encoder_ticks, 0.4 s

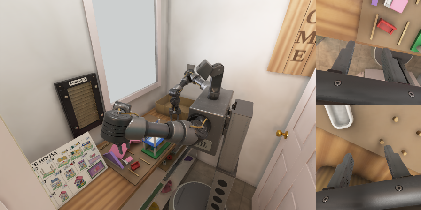R joints 99 43 -125 122 -62 -9 41, 419 -303 79, 0 0 -100, 83 56 0, 54. L joints 127 51 -128 120 -72 16 -32, 449 366 243, 0 0 -100, -11 -99 0, 46. Torso joints 761. Base. Camera -80 851 924, 45 -75 -48, -86 -51 -1
3177,2537,630,3438,1339,1947,2514,54,3488,2623,596,3408,1230,2227,1683,46,761,0,0,2048

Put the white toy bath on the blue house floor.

3176,2535,631,3434,1340,1950,2512,54,3489,2625,597,3409,1229,2227,1683,46,761,0,0,2049
